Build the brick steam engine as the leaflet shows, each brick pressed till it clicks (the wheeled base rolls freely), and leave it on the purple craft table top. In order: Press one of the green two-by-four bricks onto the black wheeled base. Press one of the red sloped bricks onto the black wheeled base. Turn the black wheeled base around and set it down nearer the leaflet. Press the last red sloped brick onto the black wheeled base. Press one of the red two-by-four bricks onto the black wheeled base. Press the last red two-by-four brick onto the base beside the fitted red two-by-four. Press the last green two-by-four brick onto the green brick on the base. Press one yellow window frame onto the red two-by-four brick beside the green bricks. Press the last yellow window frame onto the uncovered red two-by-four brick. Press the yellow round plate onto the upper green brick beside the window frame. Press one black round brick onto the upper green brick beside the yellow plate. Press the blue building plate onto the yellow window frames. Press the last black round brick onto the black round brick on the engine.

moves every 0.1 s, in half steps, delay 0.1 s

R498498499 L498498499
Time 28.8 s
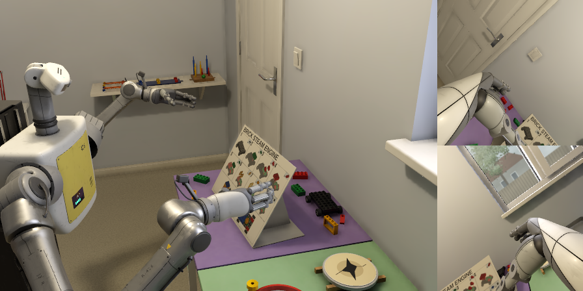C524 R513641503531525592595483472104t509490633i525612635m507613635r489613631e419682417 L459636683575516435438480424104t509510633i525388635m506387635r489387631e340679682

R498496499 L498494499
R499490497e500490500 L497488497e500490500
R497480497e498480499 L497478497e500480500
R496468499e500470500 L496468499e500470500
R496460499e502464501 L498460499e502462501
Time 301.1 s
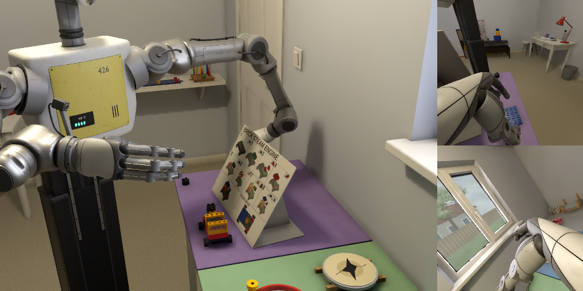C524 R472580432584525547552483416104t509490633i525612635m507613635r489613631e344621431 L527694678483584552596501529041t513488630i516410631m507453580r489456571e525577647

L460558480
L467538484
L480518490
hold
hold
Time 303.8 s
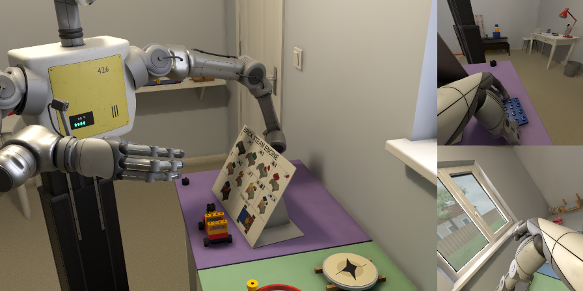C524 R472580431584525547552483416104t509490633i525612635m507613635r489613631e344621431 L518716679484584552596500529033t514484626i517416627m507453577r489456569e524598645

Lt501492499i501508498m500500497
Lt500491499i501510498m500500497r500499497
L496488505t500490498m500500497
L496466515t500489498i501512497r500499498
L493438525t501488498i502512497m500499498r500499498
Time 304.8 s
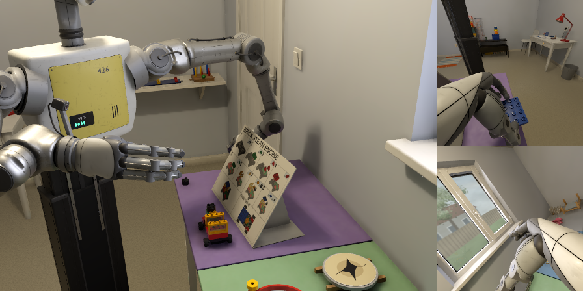C524 R472580432585525547552483416104t509490633i525612635m507613635r489613631e344621431 L516694687485584552596500529034t514484626i517416627m507452569r489454562e522575652

L449412475494504498500t501484497
L437426457488506497500t501484497m500499499
L433440443482508497500t501484497
L431452434480510496500t501484497
L439464424481512494500t501484497
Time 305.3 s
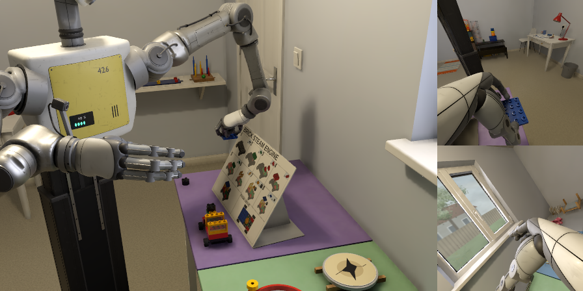C524 R472580432584525547552483416104t509490633i525612635m507613635r489613631e344621431 L503672680490588546597499523034t514483626i517416627m507451568r489453560e511548659

L448474412483510495500t501484497
L464484402484508497500t501484497e483484508
L477494398486508498500t501484497i501515496
L491504395488506499500t501484497
L499512394490506499500t501484497
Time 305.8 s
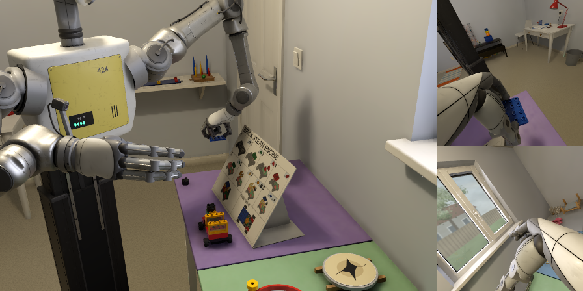C524 R472580432584525547552483416104t509490633i525612635m507613635r489613631e344621431 L492666655499594533599497514034t514483626i517416627m507451568r489453560e505540661

L508518394t501484497
L513520396496502499500t501484497
L515520396498502499500t501484497
L512518393t501484497
L508516392502500501500t501484497
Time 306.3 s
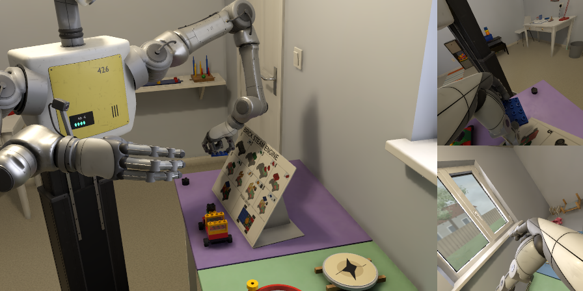C524 R472580432584525547552483416104t509490633i525612635m507613635r489613631e344621431 L495672624500596529599497510034t514484626i517416627m507451568r489453560e519554652

L504512393504498501500t501484497e556560437
L500508392508496502500t501484497e556556427
L496504391510496503500t501484497
L490502391512494503500t501484497
L483496393513494504500t501484497
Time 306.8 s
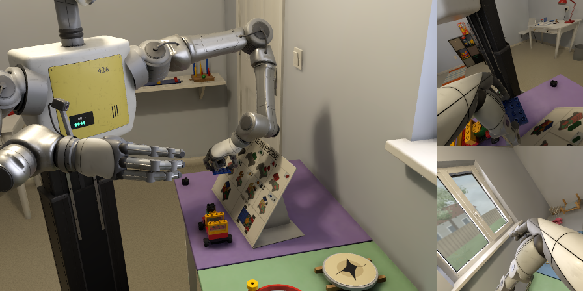C524 R472580432584525547552483416104t509490633i525612635m507613635r489613631e344621431 L496674598498594534599498512034t514484626i517416627m507451568r489453560e530567638

L480494396515492504500t501484497
L480496396517492505500t501484497
L482506397518492503500t501484497
L483520399518492503500t501484497
L486542419513492504500t501484497
